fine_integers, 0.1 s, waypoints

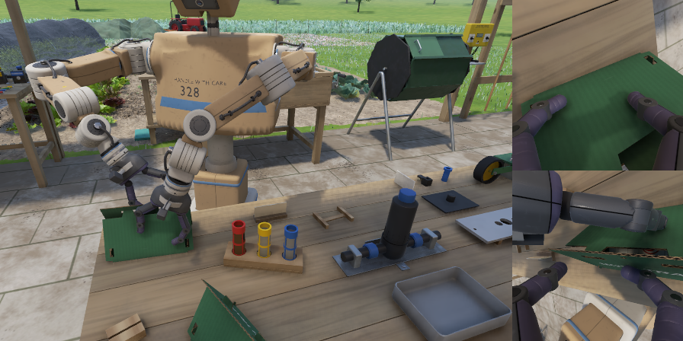R 426 -40 110, -2 61 -79, 23 -77 -60, 62, tips 0 -44 145, 0 35 143. L 488 -26 55, 8 -39 -92, 13 -91 40, 71, tips 0 43 145, 0 -44 144. Base. Camera 1040 313 553, -87 -15 -46, -17 99 1
42586,-3971,11006,-24703,-2977,-674,6186,0,-4363,14495,0,3483,14343,48816,-2593,5523,27249,2066,656,7073,0,4325,14457,0,-4408,14442,0,0,0

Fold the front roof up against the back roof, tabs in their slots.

43124,-3674,10740,-24544,-2925,-685,7795,0,-4291,14445,0,5150,14646,48145,-2977,5183,27303,2159,407,6968,0,4349,14484,0,-4280,14456,48,-16,1
